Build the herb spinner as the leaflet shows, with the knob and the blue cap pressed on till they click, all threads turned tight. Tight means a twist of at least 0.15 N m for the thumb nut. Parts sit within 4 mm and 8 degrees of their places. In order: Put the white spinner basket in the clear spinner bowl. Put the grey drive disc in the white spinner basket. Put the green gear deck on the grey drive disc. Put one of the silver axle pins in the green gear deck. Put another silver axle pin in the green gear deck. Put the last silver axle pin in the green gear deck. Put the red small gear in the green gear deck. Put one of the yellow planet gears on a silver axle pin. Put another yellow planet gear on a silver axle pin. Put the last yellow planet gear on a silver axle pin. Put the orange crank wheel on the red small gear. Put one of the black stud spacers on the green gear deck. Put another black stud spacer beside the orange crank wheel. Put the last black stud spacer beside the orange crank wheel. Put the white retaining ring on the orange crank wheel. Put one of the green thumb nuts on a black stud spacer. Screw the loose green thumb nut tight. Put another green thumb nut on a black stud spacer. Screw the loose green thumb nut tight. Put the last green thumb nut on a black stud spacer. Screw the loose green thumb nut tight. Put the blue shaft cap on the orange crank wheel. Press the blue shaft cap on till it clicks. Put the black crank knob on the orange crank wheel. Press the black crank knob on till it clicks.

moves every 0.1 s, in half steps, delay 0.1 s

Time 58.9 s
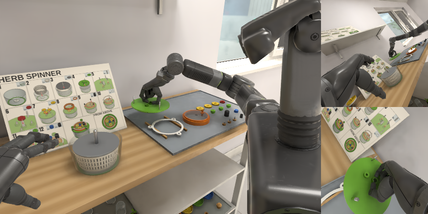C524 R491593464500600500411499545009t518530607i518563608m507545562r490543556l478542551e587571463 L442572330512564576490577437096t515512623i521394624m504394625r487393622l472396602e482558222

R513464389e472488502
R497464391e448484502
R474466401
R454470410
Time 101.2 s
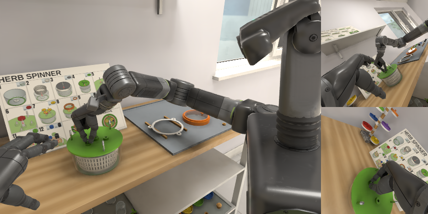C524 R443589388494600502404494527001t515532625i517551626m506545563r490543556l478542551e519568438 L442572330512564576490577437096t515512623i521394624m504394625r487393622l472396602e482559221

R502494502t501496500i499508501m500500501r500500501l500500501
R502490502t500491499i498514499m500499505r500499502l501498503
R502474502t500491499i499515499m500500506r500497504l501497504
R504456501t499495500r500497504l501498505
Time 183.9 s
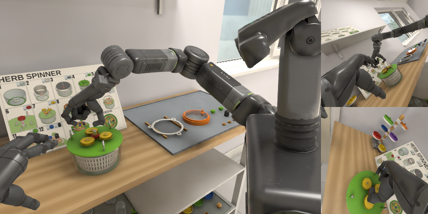C524 R444579388500600500400500501030t516516608i516578608m506544575r490540566l478539559e529539439 L442572330512564576490577437096t515512623i521394624m504394625r487393622l472396602e482560221

Rt500461506i504543500m497564537r495543547l497520541
Rt498458491i505535493m499578518r494580534l492562538
R502498502t497472488i504519493m500554499r498572511l489583506
Rt499487491m500526493r502548489l493561483
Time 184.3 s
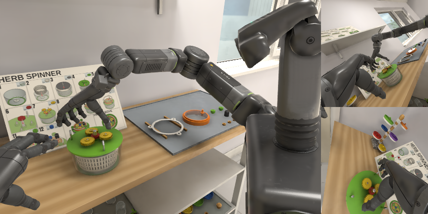C524 R444580388500600500400500501096t516474614i520626609m504615614r485600616l473581606e529539439 L442572330512564576490577437096t515512623i521394624m504394625r487393622l472396602e482560221

Rm500509496r503518491l499526481
Rt500498497r502508495
R505496503m500502499l501504495
R509494507500502500500
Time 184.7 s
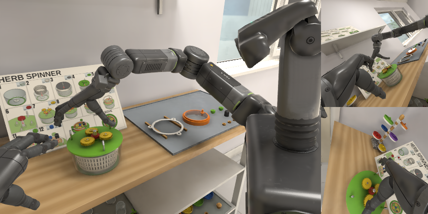C524 R444579388500600500400500501096t515464607i521630607m504630608r488631605l470624584e529539439 L442572330512564576490577437096t515512623i521394624m504394625r487393622l472396602e482560221

R528492526500512500500l500501499e525490514
R559494552500524500500e552486532
R582496572500534500500e574490547
R591496579500538500500e578498548
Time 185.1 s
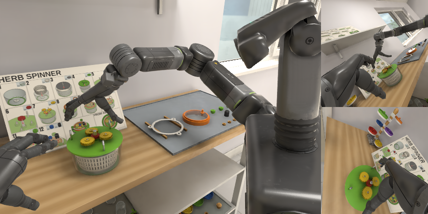C524 R451579395500600500401500512096t515464606i521630607m504630608r488631605l469625583e535538442 L442572330512564576490577437096t515512623i521394624m504394625r487393622l472396602e482560221

R591500579500538500500e578504545
R589502579500538500500e579508540
R589506577500538498500e579516538
R589508579500538498500e580520534
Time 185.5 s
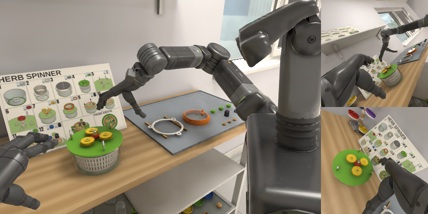C524 R471579412499600499409499541096t515464606i521630607m504630608r488631605l469625583e556539453 L442572330512564576490577437096t515512623i521394624m504394625r487393622l472396602e482560221

R589512577502538498500
R589514579502540498500
R589518577500540498500
R587522578500538498500
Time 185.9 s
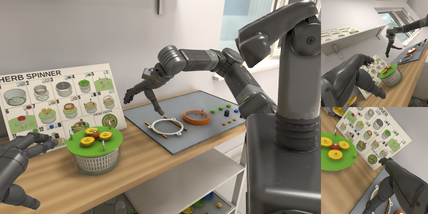C524 R487582426499600500421500561096t515464606i521630607m504630608r488631605l469625583e568543458 L442572330512564576490577437096t515512623i521394624m504394625r487393622l472396602e482560221

R587524578502538498500
R587524578502538498500
R587524576500538500500
R587524576500538500500
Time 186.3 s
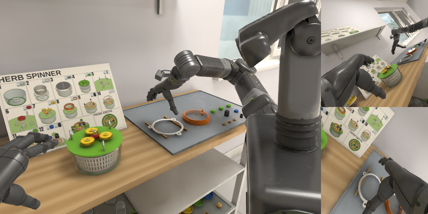C524 R504587441500600500440500580096t515464606i521630607m504630608r488631605l469625583e584554462 L442572330512564576490577437096t515512623i521394624m504394625r487393622l472396602e482560221

R587522576502538498500
R587524576502538498500
R586524574500538498500
R586524574500538500500
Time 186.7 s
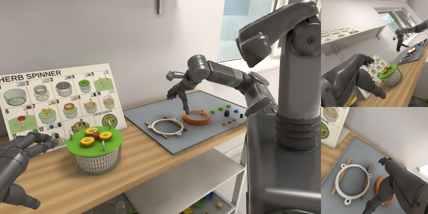C524 R522592457499600500464500593096t515464606i521630607m504630608r488631605l469625583e599567461 L442572330512564576490577437096t515512623i521394624m504394625r487393622l472396602e482560221

R586524574502538500500e561564474
R584524572502538498500e555556475
R570526562500532498500e547544476
R549526543500522498500e535524480
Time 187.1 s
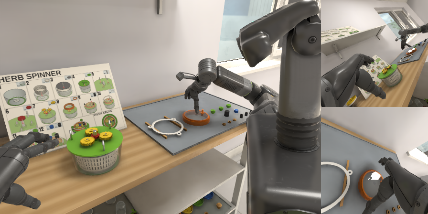C524 R539597471499600500489500599096t515464606i521630607m504630608r488631605l469625583e612580456 L443572330512564576490577437096t515512623i521394624m504394625r487393622l472396602e482560221

R528524524502512500500e524510484
R512520510502506500500e521500491
R507520503
R502518500
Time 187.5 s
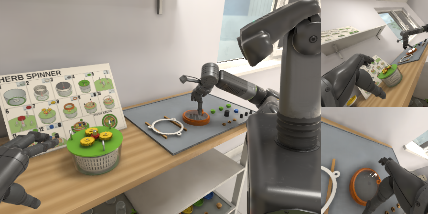C524 R544603476500600500497500600096t515464606i521630607m504630608r488631605l469625583e618583453 L443572330512564576490577436096t515512623i521394624m504394625r487393622l472396602e482560221

R500510500
hold
hold
R500498498
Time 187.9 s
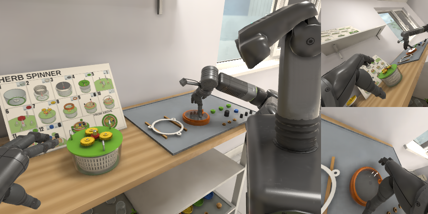C524 R544605476500600500497500600096t515464606i521630607m504630608r488631605l469625583e619584452 L443572330512564576490577436096t515512623i521394624m504394625r487393622l472396602e481560221

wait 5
R499498496
R497498496
hold
hold
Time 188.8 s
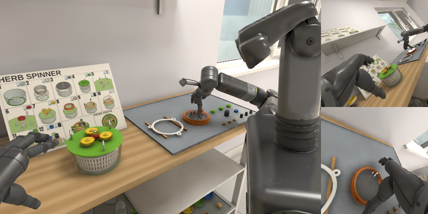C524 R544605476500600500497500600096t515464606i521630607m504630608r488631605l469625583e619583452 L442572330512564576490577436096t515512623i521394624m504394625r487393622l472396602e481560221

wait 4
R502506498
R502514498
R504520497
R504522497
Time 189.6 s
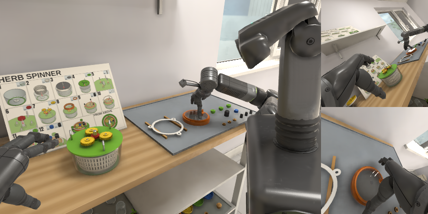C524 R544607476500600500497500600096t515464606i521630607m504630608r488631605l469625583e620583452 L442572330512564576490577436096t515512623i521394624m504394625r487393622l472396602e481560221

R504524497
R502524498
R500520498
R500512498
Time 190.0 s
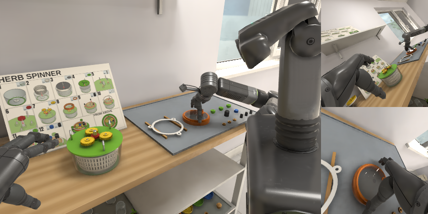C524 R544612476500600500497500600096t515464606i521630607m504630608r488631605l469625583e622584451 L443572330512564576490577436096t515512623i521394624m504394625r487393622l472396602e481560221

hold
R502500500
hold
hold
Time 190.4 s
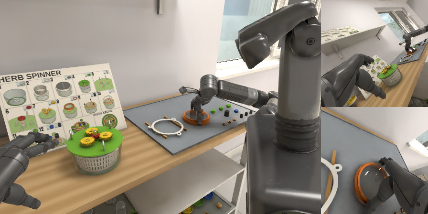C524 R544614476500600500497500600096t515464606i521630607m504630608r488631605l469625583e622584450 L442572330512564576490577436096t515512623i521394624m504394625r487393622l472396602e481560221

R500498498
Rt500505505i500495505m500495505r500495505l501496505
hold
Ri500494505m500494505r500494505l501495505
Rt500503502i500493505m500494504r500494505l502495505
Rt500503502i500493505m500494504r500494504
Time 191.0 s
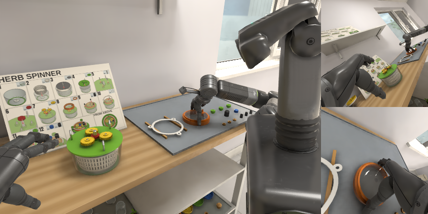C524 R544614476500600500497500600096t515468611i521625612m504625613r488626610l470621589e622584450 L442572330512564576490577436096t515512623i521394624m504394625r487393622l472396602e481560221

Rt500503502i500494504m500494504r500494504
Rt500503502i500499500m500495504r500494504l500497503
Rt500503502m500495503r500495503l500497503
Rt500500501i500497502m500499500r500495503l500495505
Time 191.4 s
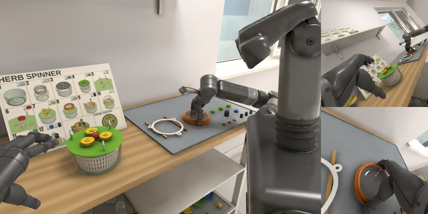C524 R544614476500600500497500600096t515471613i521620616m504619618r488618615l472617593e622584451 L443572330512564576490577436096t515512623i521394624m504394625r487393622l472396602e481560221

Rt500506503i500492504m500497500l500495504
Rt500513506i500489505m500495500
Rt500515506i500489504m500494501r500498501
R500492498t500515506i499486506m500492503r500497501l500501500
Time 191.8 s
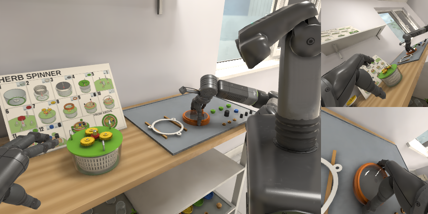C524 R544614476500600500497500600096t515474615i521618616m504618618r488614617l472608600e622584451 L443572330512564576490577437096t515512623i521394624m504394625r487393622l472396602e481560221

R500478500m500491503r500496501l499500500
R498462498t498513505i499484507
R493452491500498500500t496512504m501490503
R481450481500494500500
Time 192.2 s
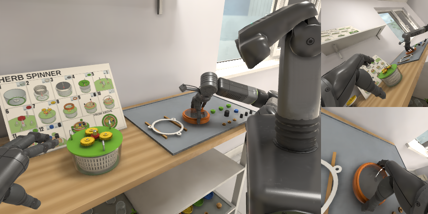C524 R544609475500600500497500600096t517476617i521619617m503618619r487614617l471608600e620583452 L443572330512564576490577436096t515512623i521394624m504394625r487393622l472396602e481560221

R467454471500490500500
R449460457500484500500
R432464442500478500500t496511503
R420466431500474500500
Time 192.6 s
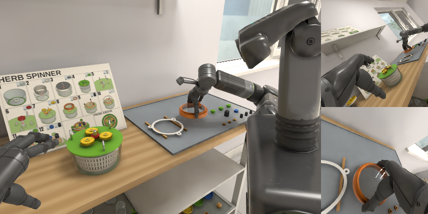C524 R536600469500600500488500599096t516476617i521619617m503618619r487614617l471608600e611576457 L443572330512564576490577436096t515512623i521394624m504394625r487393622l472396602e481560221

R420466429500474500500
R418464430500474500500e418440519
R418464428500474500500t495509503i499482507r501496502e417434515
R418464428500474502500e414434507
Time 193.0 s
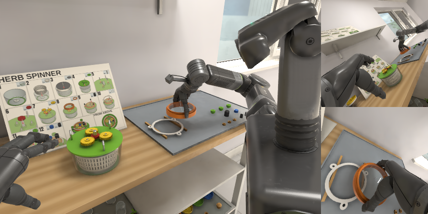C524 R519594455501600500470500596096t516477617i521619617m503618619r487615617l471608600e594564462 L442572330512564576490577436096t515512623i521394624m504394625r487393622l472396602e482560221

R420466429500474500500e417440503
R420464429498474500500i499483506m502490503r501494502e416442495
R420464427498472502500e417446489
R420468429500474502500e416450483
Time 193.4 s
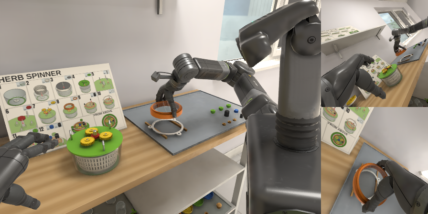C524 R502587441501600500454500589096t515476617i522618617m504618619r488614618l471608600e577552461 L442572330512564576490577436096t515512623i521394624m504394625r487393622l472396602e481560221

R418470430500474502500
R418474428500474500500t496509503m501490502
R418478428500472500500
R416482426498472502500e418470464
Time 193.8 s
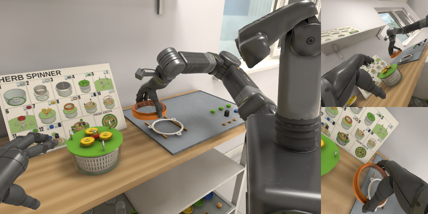C524 R485582427501600500438500579096t514476617i522618617m504617619r488614618l471608600e559544456 L442572330512564576490577436096t515512623i521394624m504394625r487393622l472396602e482560221

R416488426498472502500t498509503i498484506e421474462
R416492426500474502500e423476457
R416494428500474502500
R416496430500474502500
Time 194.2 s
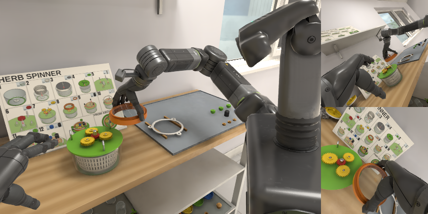C524 R470580413501600500426500567096t515476617i522618617m504617619r488614618l471608600e547540450 L442572330512564576490577437096t515512623i521394624m504394625r487393622l472396602e482560221

R418496430498474502500
R427498436498476502500
R441500448500482502500
R461502468500488502500
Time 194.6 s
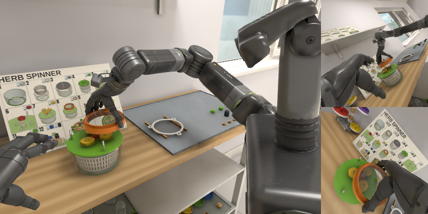C524 R453580399501600500415501552096t515475617i522618617m504617619r488614618l471608600e532539441 L442572330512564576490577437096t515512623i521394624m504394625r487393622l472396602e482560221

R481502485
hold
hold
Rt498509503i498483506r501494502
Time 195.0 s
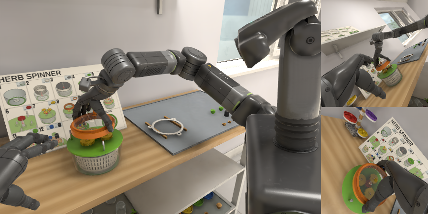C524 R447581395500600500412500548096t515475617i522618617m504617619r488614618l471608600e527540437 L442572330512564576490577437096t515512623i521394624m504394625r487393622l472396602e482560221

hold
hold
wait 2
R505498503
Re504496501
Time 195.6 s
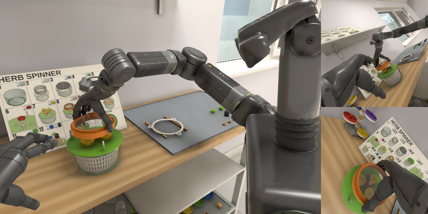C524 R447581395500600500412500548096t516475617i522618617m504617619r488613618l471608600e527540437 L442572330512564576490577437096t515512623i521394624m504394625r487393622l472396602e482560221

hold
hold
hold
hold
hold
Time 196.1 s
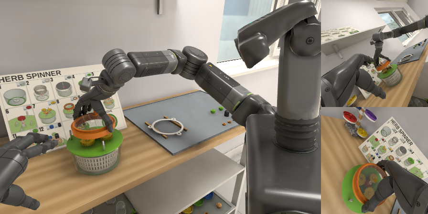C524 R447581395500600500412500548096t516475617i522618617m504617619r488613618l471608600e528540437 L442572330512564576490577437096t515512623i521394624m504394625r487393622l472396602e482560221

hold
R502500502t496509502i498482506r502494502
R503504504
R505508503
R505508503m501489503r501493503
R502510502
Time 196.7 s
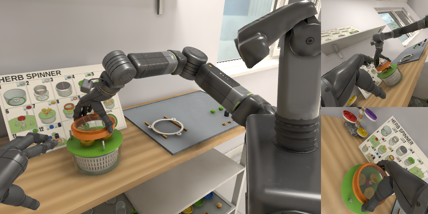C524 R447583395500600500412500548096t517476617i522618617m504617619r488614618l471608600e528540438 L442572330512564576490577437096t515512623i521394624m504394625r487393622l472396602e482560221

R502510502
R502510502i498481507r502491503
R502508502
R502508502
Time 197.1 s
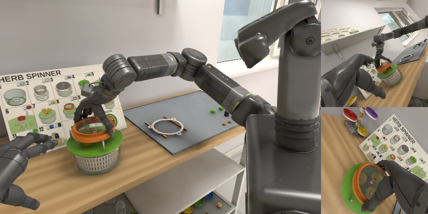C524 R447585395500600500412500548096t517476617i522618617m504617620r488613618l471608600e528541438 L442572330512564576490577437096t515512623i521394624m504394625r487393622l472396602e482560221

R502508502t494508503i498480507
R502510502
R504510501
R504510501
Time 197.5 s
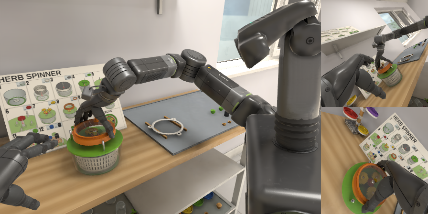C524 R447587395500600500412500548096t516475617i522617618m504616620r488612619l471608600e527542439 L442572330512564576490577437096t515512623i521394624m504394625r487393622l472396602e482560221

R502508502
R502508502
R502508502
R502510502
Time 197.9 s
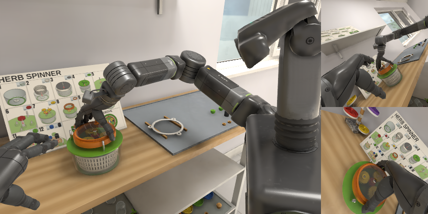C524 R447589395500600500412500548096t515474617i522617618m504616620r489612619l471608600e527543439 L442572330512564576490577437096t515512623i521394624m504394625r487393622l472396602e482560221

R502510502
R504508501
R504508499
R502506500
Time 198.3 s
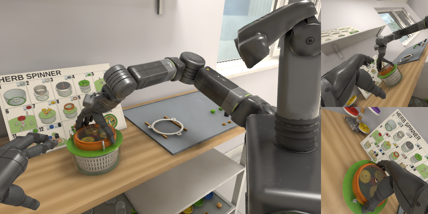C524 R447592395500600500412500548096t515474617i522617618m504616620r488612619l471608600e527545439 L442572330512564576490577437096t515512623i521394624m504394625r487393622l472396602e482560221

hold
R502498502
hold
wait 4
Rt501508503i498486505m501493502r501494502
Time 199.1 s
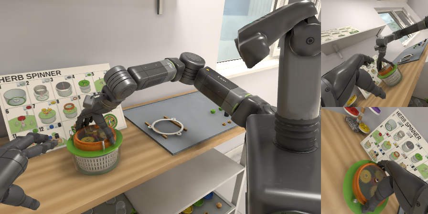C524 R447592395500600500412500548096t515474617i522617618m504616620r489612619l471608600e527545439 L442572330512564576490577437096t515512623i521394624m504394625r487393622l472396602e482560221

R502496502t499502501i499496502m500498501r500498501
Rt499499500i500501500m500501500r500501500
Rt499498499i500501499m500501499r500501499l500502499
Rt501498498i500501499m500502498r500502498l500503498
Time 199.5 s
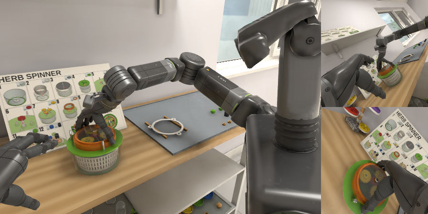C524 R447592395500600500412500548096t516472616i522619617m504618620r488614619l471609599e527545439 L442572330512564576490577437096t515512623i521394624m504394625r487393622l472396602e482560221

R504496499t504498498i500502498m500502498r500503498l500503498
R504494499t497496496i500505496m500506495r500507495l500506495
R502490502t497496496i500506495m500507494r500509493l499510491
R502482502t497498497i499504496r500509493
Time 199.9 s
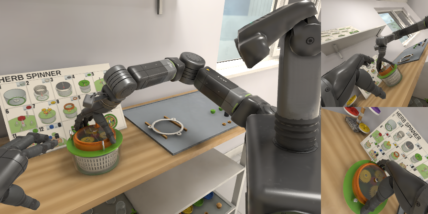C524 R447591395500600500412500548096t516468612i522624613m504623615r488620613l471616594e527545439 L442572330512564576490577437096t515512623i521394624m504394625r487393622l472396602e482560221

R502470502m500502498l500505495
R502452502t500501500
R502440502l500501499
R504444499500498500500
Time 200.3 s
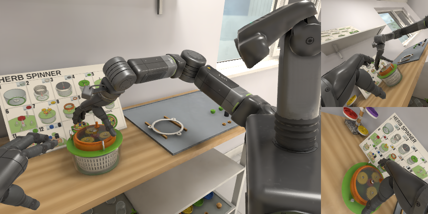C524 R447583395500600500412500548096t515468611i521625611m504625613r488626609l471621589e528542438 L442572330512564576490577437096t515512623i521394624m504394625r487393622l472396602e482560221

R502460500
R502478502i500499501
hold
hold
